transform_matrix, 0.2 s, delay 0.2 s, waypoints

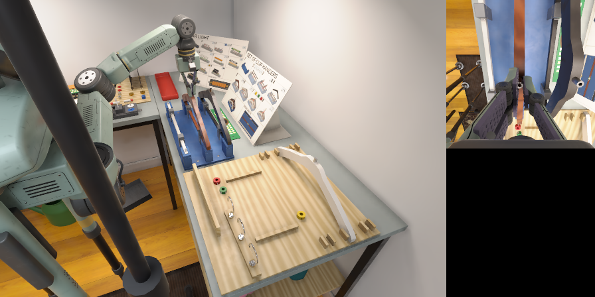R 593 411 219, 1 0 -100, 100 -4 1, 5. Base. Camera 376 -520 681, 27 73 -63, 93 -37 -3
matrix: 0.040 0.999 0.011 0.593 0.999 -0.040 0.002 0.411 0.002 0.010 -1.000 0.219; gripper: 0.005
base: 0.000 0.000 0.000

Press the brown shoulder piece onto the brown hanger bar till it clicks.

matrix: 0.040 0.999 0.013 0.593 0.999 -0.040 0.000 0.412 0.000 0.013 -1.000 0.202; gripper: 0.000
